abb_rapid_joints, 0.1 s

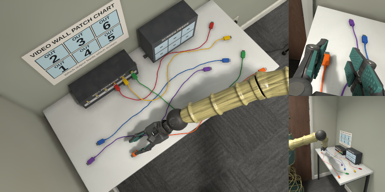R joints 120 34 46 118 -7 -10 101, 663 68 81, 11 80 -58, 99 -12 1, 46. Torso joints 526. Base. Camera 478 51 1185, 31 -11 -94, -54 -84 -8
MoveAbsJ [119.6,33.9,46.3,117.8,-6.5,-10.0,100.9], vmax, fine, tool0;
g_MoveTo 46.0;
Set_torso [526.3];
Set_base [0.0,0.0,0.0];

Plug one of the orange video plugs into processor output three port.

MoveAbsJ [118.0,33.6,47.5,117.4,-7.4,-12.6,99.0], vmax, fine, tool0;
Set_base [0.1,0.0,0.0];
